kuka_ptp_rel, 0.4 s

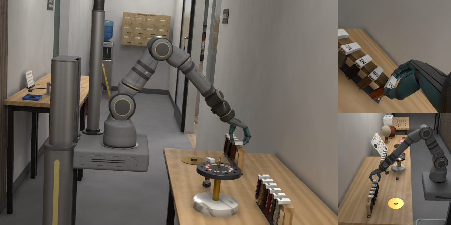R joints -3 22 7 112 -63 10 68, 554 75 129, 8 0 -100, 100 -1 8, 31, tips 13 16 104, 17 60 105, 3 61 105. Torso joints 568. Base. Camera 89 -1733 594, 9 98 -19, 99 -7 8

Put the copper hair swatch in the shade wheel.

PTP_REL {A1 8.33, A2 -13.31, A3 0.32, A4 11.53, A5 10.76, A6 2.24, A7 -7.27}
GRIP(16.4)
